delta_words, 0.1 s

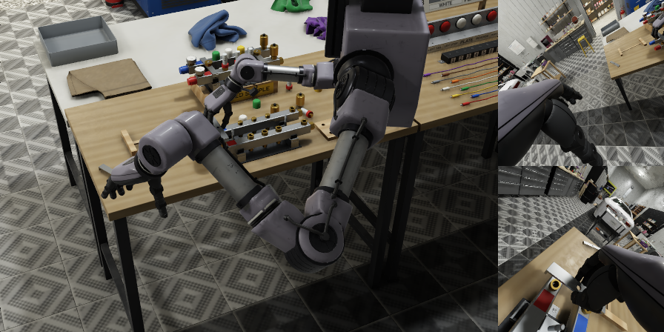R -109 1213 1775, -4 100 0, -90 -3 -44, 17, tips 15 30 124, 22 62 125, 5 62 125, -12 42 56, -28 39 51. L -222 877 1019, 0 100 0, 75 0 -66, 96, tips 15 12 123, 26 -105 124, 5 -106 125, -16 -106 122, -40 -102 103. Base. Camera 1335, 0 61 79, 100 1 0

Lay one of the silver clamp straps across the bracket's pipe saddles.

R right 33 down 2 away 21 tipaway 0 close 15t502516495i499490497m500492497r500500500l500500501 L right 0 tipaway 0t500500500 B500500500
